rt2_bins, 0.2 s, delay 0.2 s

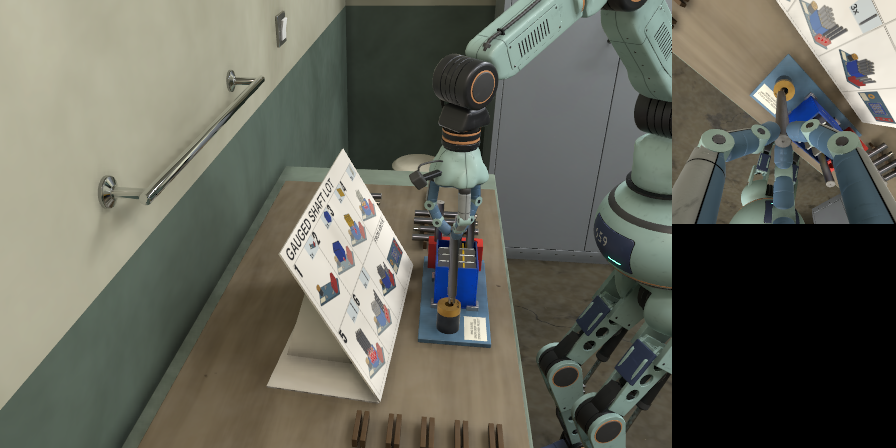R 521 216 231, 0 0 -100, -7 -100 0, 9, tips 0 -13 146, 10 5 146, -12 7 146. Base. Camera 873 1106 750, -15 -87 -47, -98 18 -3

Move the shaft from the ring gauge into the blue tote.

0 122 96 138 128 128 128 235 128 128 128 128 128 128 128 128 128 128 128 128
